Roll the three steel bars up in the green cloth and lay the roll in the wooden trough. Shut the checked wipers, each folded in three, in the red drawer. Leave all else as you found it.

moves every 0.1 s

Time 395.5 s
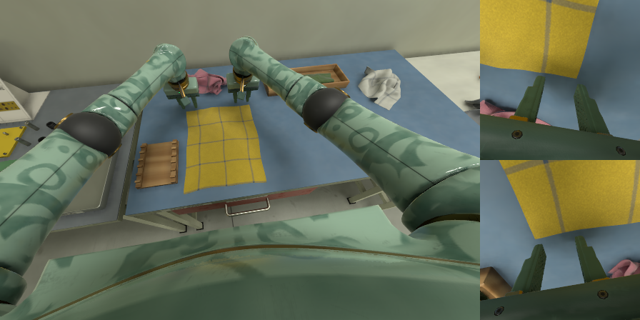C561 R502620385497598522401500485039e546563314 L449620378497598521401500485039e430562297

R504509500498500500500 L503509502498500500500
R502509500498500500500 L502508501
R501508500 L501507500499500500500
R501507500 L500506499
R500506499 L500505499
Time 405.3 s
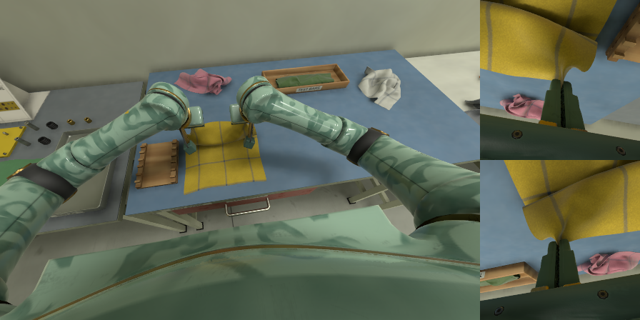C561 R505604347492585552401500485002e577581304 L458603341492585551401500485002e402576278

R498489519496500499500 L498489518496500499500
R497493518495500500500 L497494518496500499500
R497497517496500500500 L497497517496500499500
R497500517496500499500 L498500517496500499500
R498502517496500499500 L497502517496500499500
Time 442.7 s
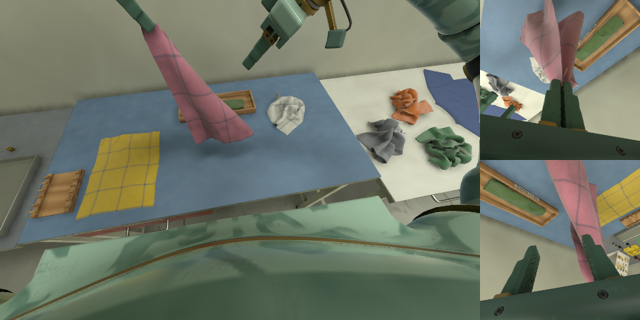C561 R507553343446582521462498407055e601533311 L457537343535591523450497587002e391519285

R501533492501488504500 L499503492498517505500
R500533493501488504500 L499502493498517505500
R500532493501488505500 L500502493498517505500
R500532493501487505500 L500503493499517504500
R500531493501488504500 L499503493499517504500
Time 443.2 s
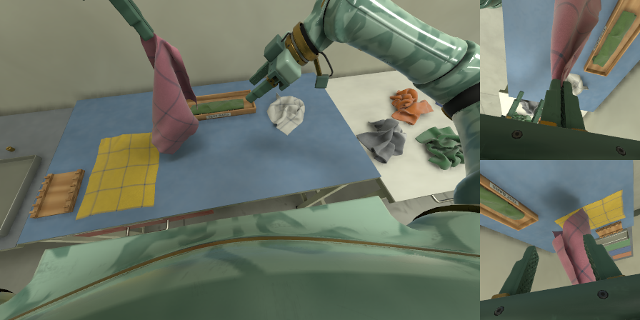C561 R507570339437577510483498402058e606548306 L457539340532594510478497597002e394519287

R500529494501489504500 L499502493498516504500
R501527494501490503500 L499501494498514504500
R501524495501491503500 L499501494499512504500
R500520496501492503500 L499501495499511503500
R500516496501494502500 L499501496499509503500
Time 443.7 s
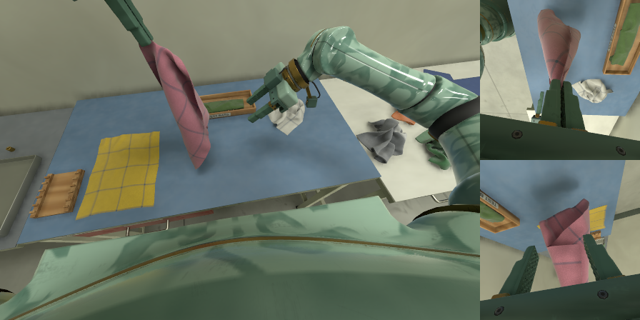C561 R507585336431572498503499400058e607558302 L456540336527596500505499600002e396518289

R500511497500496501500 L499501497499506502500
R500507498500497501500 L500500498500504501500
hold
hold
hold
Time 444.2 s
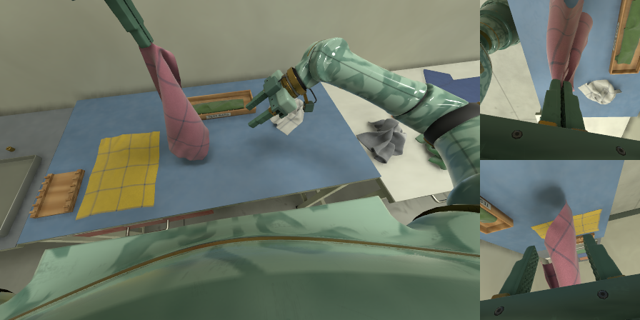C561 R507590335429571494509500400058e607561301 L456540336524597497514500599002e397517290

hold
hold
hold
hold
hold
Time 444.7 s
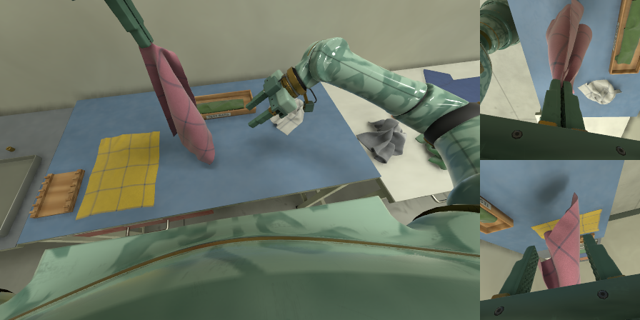C561 R507590335430571494509500400058e607560301 L456540336524597497514500599002e397517290

hold
hold
hold
hold
hold
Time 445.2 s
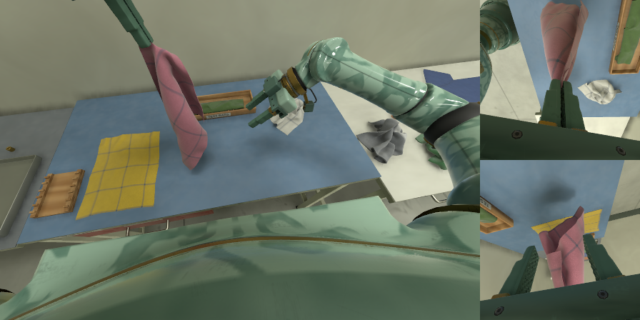C561 R507590335430571494509500400058e607560301 L456540336524597497514500599002e397517290

hold
hold
hold
hold
hold
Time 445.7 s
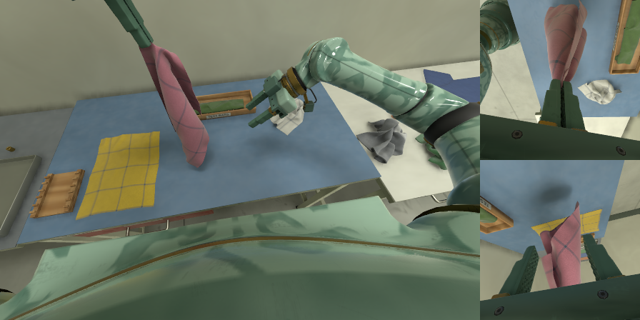C561 R507590335430571494509500400058e607560301 L456540336524597497514500599002e397517290

hold
hold
hold
hold
hold
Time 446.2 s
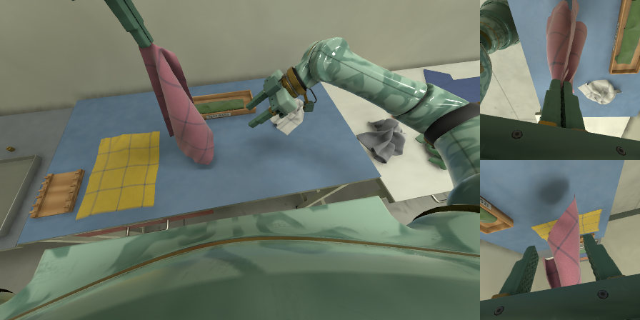C561 R507590335430571494509500400058e607560301 L456540336524597497514500599002e397517290

hold
hold
hold
hold
hold
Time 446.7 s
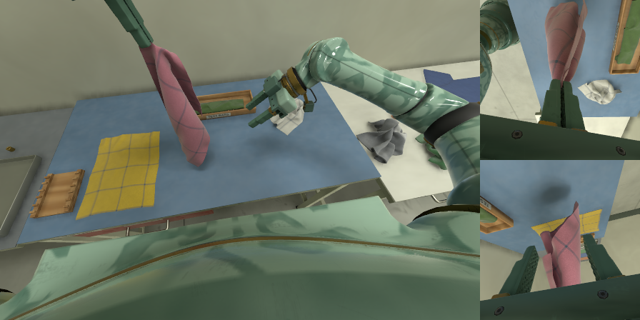C561 R507590335430571494509500400058e607560301 L456540336524597497514500599002e397517290

hold
hold
hold
hold
hold
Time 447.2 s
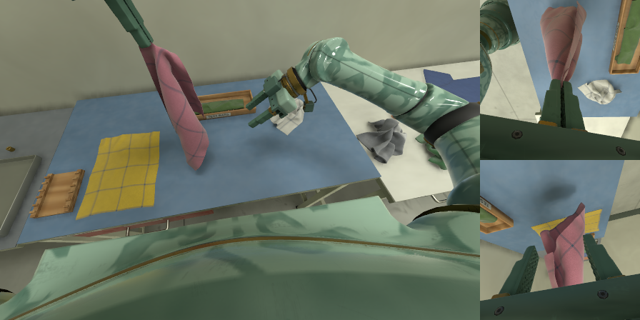C561 R507590335430571494509500400058e607560301 L456540336524597497514500599002e397517290

hold
hold
hold
hold
hold
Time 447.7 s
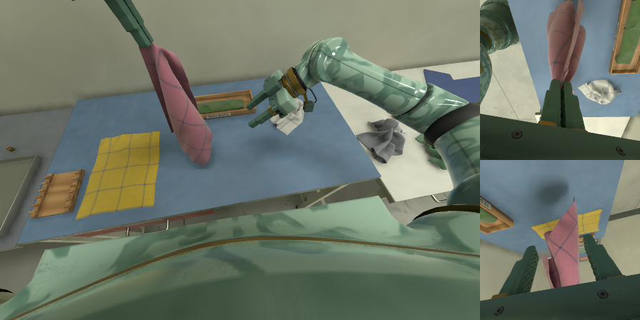C561 R507590335430571494509500400058e607560301 L456540336524597497514500599002e397517290

hold
hold
hold
hold
hold
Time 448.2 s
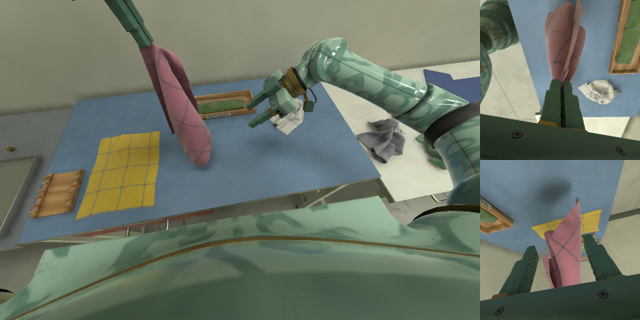C561 R507590335430571494509500400058e607560301 L456540336524597497514500599002e397517290

hold
hold
hold
hold
hold
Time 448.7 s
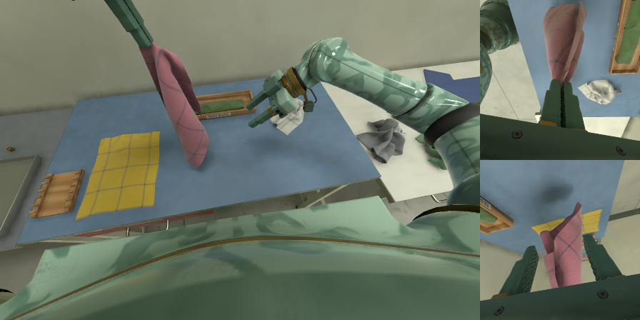C561 R507590335430571494509500400058e607560301 L456540336524597497514500599002e397517290

hold
hold
hold
hold
hold
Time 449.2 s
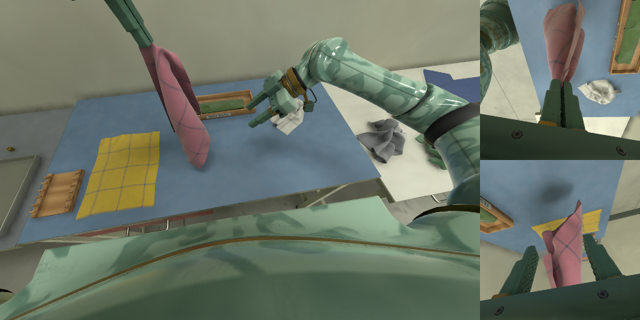C561 R507590335430571494509500400058e607560301 L456540336524597497514500599002e397517290

hold
hold
hold
hold
hold
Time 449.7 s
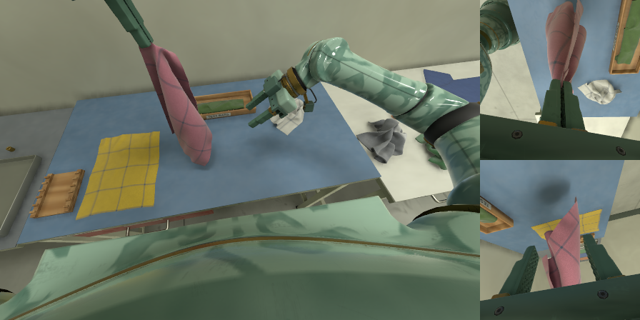C561 R507590335430571494509500400058e607560301 L456540336524597497514500599002e397517290

hold
hold
hold
hold
hold
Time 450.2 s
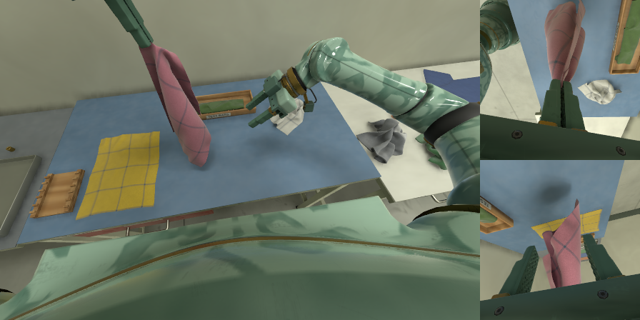C561 R507590335430571494509500400058e607560301 L456540336524597497514500599002e397517290

hold
hold
hold
hold
hold
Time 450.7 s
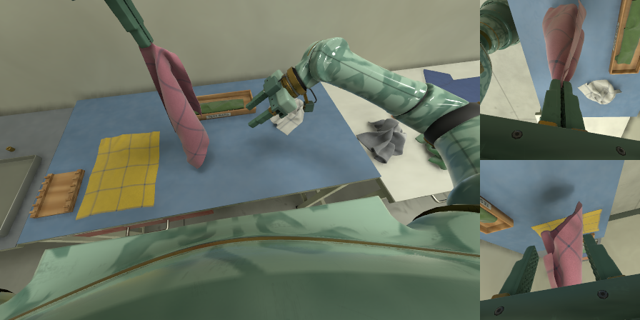C561 R507590335430571494509500400058e607560301 L456540336524597497514500599002e397517290

R494500502500500503500
R487500505499500507500
R480500508499500511500
R475500510499500514497
R471501511499500516500
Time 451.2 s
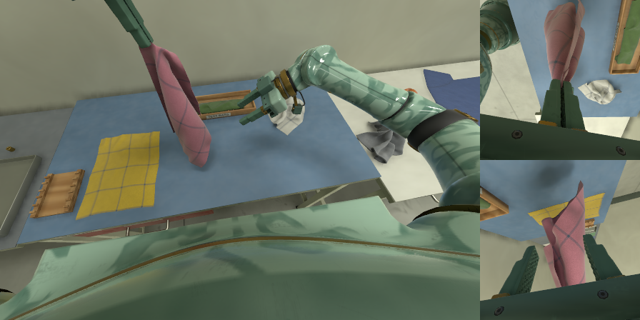C561 R499590339420559493509500400058e602567302 L456540336524597497514500599002e397517290

R469500511499500517500
R469500512499500517500
R471500512499501517495
R474499510499501516500
R477499509499500513500
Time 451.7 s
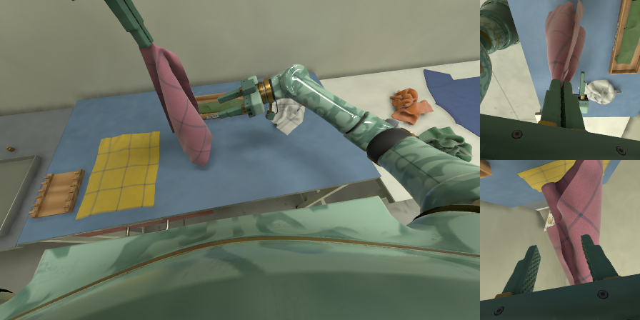C561 R483590345405531492509500400053e588580301 L456540336524597497514500599002e397517290

R483500507499500510500
R489499504499501506500
R495499501500501503500
hold
hold
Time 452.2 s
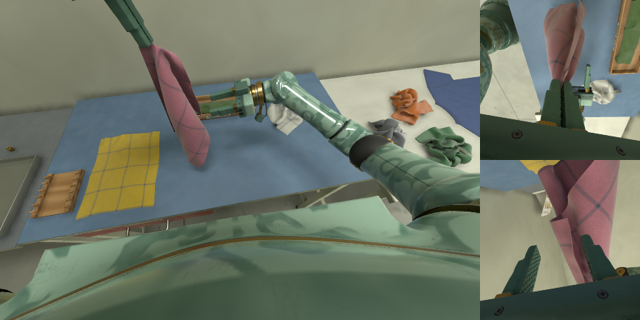C561 R477590347403521492509500400053e581584300 L456540336524597497514500599002e397517290

R501500500
hold
hold
R491501499
R481503498
R475505498
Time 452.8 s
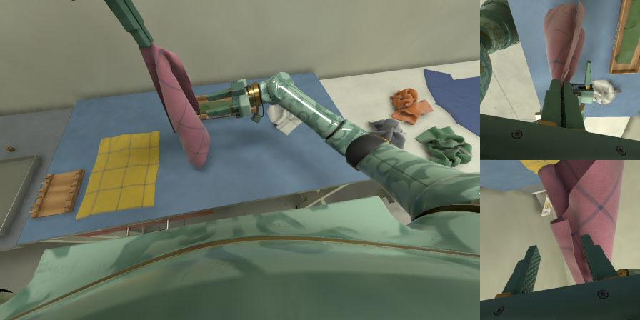C561 R475591347403521492509500400053e578585301 L456540336524597497514500599002e397517290

R473505498
R477504499
R484503500500500500488
R492501501
R498500502500500500489
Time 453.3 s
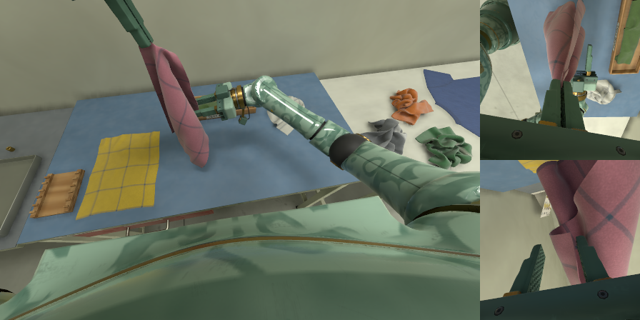C561 R463593347403521491509500400041e569586302 L456540336524597497514500599002e397517290

R500500502
R500500502500500500490
R500499502
R500499502500500500489
R500499502
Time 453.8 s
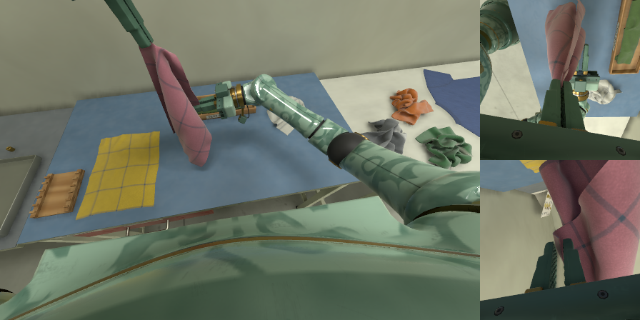C561 R463593348403521491509500400010e568585303 L456540336524597497514500599002e397517290

hold
hold
R500500500500500500495
R500500500500500500495
hold
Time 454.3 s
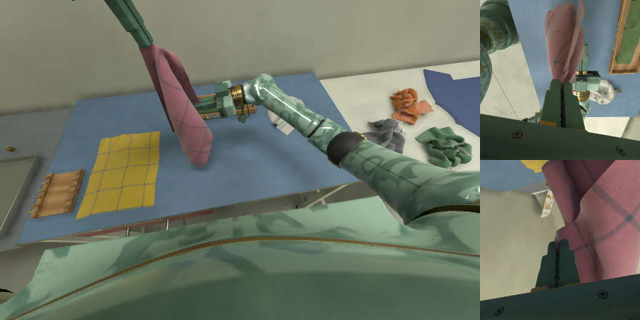C561 R463593349403521491509500400002e568585303 L456540336524597497514500599002e397517290

hold
hold
hold
hold
hold
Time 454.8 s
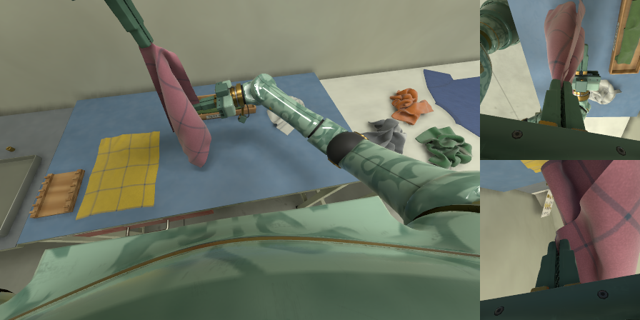C561 R463593349403521491509500400002e568585303 L456540336524597497514500599002e397517290

hold
hold
hold
hold
hold
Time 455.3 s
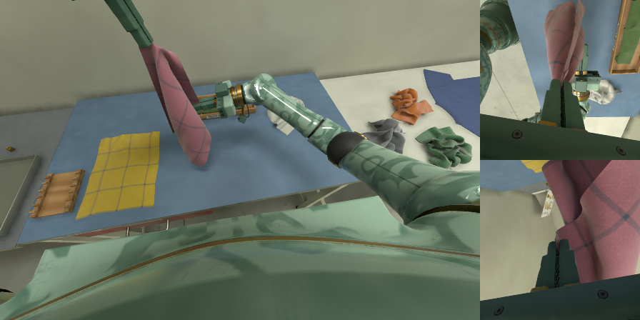C561 R463593349403521491509500400002e568585303 L456540336524597497514500599002e397517290

hold
hold
hold
hold
hold
